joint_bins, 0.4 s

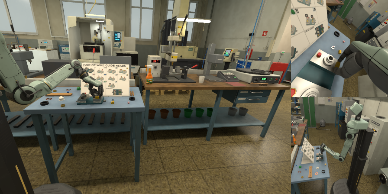R joints 35 6 109 -31 -92 51, 421 -359 924, 0 0 -100, -6 -100 0, 11, tips 20 35 148, 21 77 149, 8 52 88, -14 48 78. Torso joints 733. Base. Camera -602 -560 1320, 92 -16 -37, -15 -99 5

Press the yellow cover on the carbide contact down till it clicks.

129 127 130 131 131 121 0 128 130 128 128 126 128 128 128 124 128 128 125 128 128 128 128
